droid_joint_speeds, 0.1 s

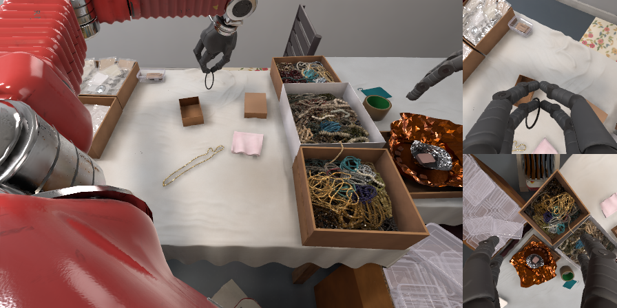R joints 98 7 -65 74 85 -115 -24, 544 4 320, 0 0 -100, 0 100 0, 126, tips 18 -74 147, 18 74 147, -18 74 147, -18 -74 147. L joints 105 69 -104 92 -114 96 10, 510 580 173, 0 50 -87, 97 -19 -11, 0, tips 18 5 146, 18 -8 146, -18 -9 146, -18 8 147. Torso joints 384. Camera 97 55 543, 45 46 -77, 72 -70 0

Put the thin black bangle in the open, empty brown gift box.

[-0.01, 0.00, 0.00, 0.00, 0.00, 0.01, 0.00, 0.00, 0.000, 0.000, 0.000, 0.000, 0.000, 0.000, 0.000, 0.000, 0.000, 0.000, 0.000, 0.000, -0.17, 0.27, -0.06, -0.14, 0.13, -0.21, -0.02, 1.00, 0.000, 0.000, 0.000, 0.000, 0.000, 0.000, 0.000, 0.000, 0.000, 0.000, 0.000, 0.000, 0.003]
